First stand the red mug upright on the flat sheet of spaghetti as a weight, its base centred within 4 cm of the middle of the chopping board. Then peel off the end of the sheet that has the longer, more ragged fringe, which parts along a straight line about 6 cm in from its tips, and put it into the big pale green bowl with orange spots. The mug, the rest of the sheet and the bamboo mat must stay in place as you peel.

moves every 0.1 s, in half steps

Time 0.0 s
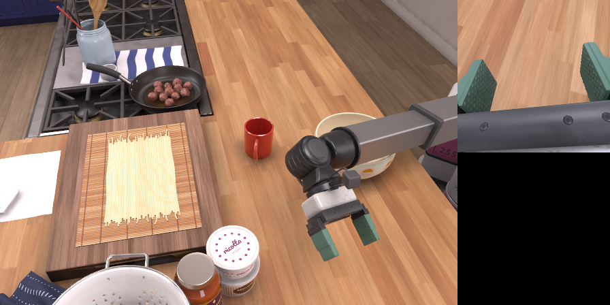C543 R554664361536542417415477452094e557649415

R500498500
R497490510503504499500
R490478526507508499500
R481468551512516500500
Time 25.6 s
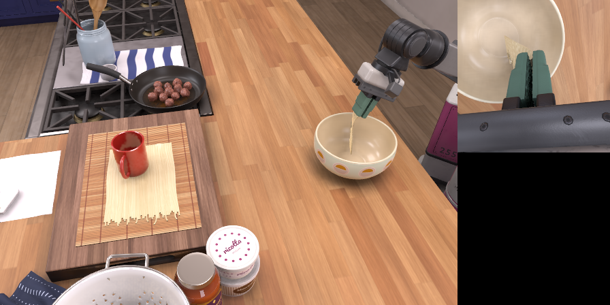C543 R575655452460590480409459498004e614622471

hold
hold
hold
hold
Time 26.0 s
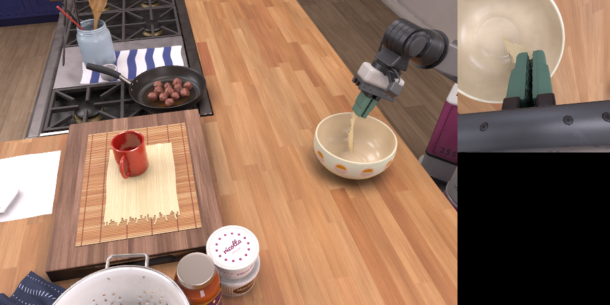C543 R575655452460590480409459498004e614622471

hold
hold
hold
hold
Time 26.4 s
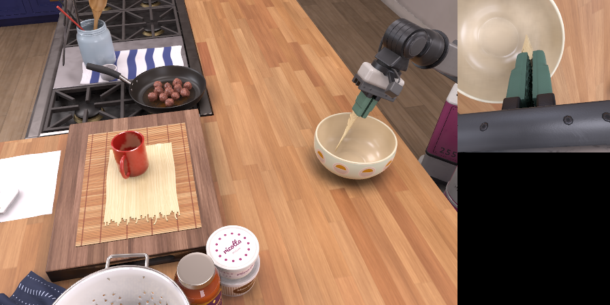C543 R575655452460590480409459498004e614622471

R500520500
R498542499
R500562500
R500572500
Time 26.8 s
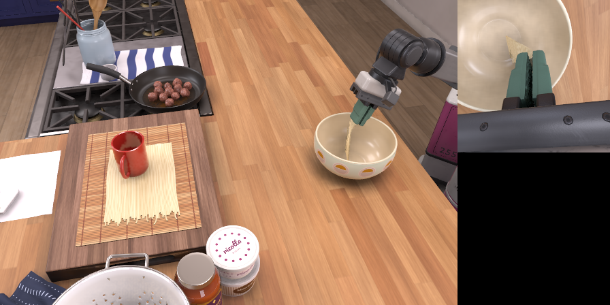C543 R575662452460590480409459498004e614629471

R500574500
R500572500
R501568498
R501564498
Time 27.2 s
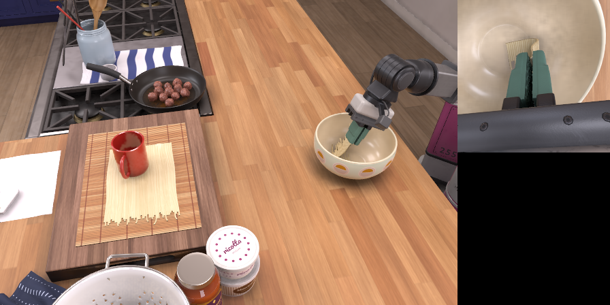C543 R575678452460590480409459498004e615643471

R501558498
R500546500
R500526500
hold
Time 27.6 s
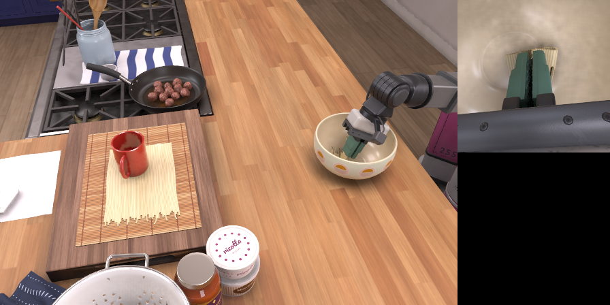C543 R575688452460590480409459498004e615652472

hold
hold
R501498498501500498536
hold
hold
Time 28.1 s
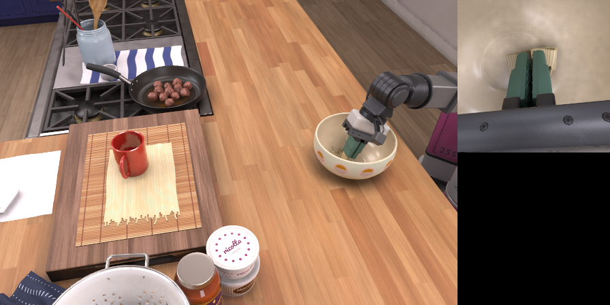C543 R575688452461590481408460498006e615652471

hold
hold
hold
R500496500
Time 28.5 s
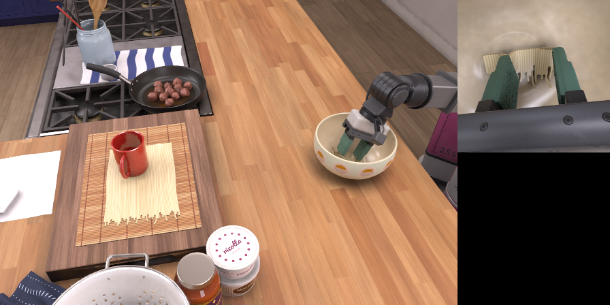C543 R575688452461590481408460498040e615652471

R500480500
R501460498
R499436497
R500422496502500501509
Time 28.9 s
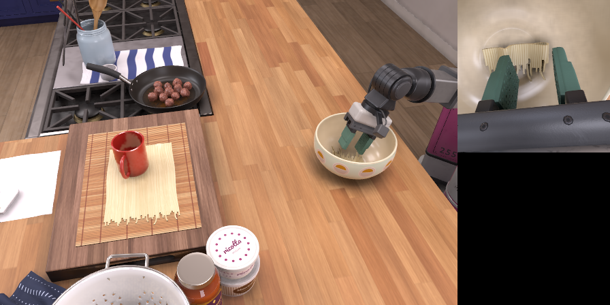C543 R575681452461590481408460497040e615645471

R505412491
R510410485500500500538
R517412477
R521420470500500500522
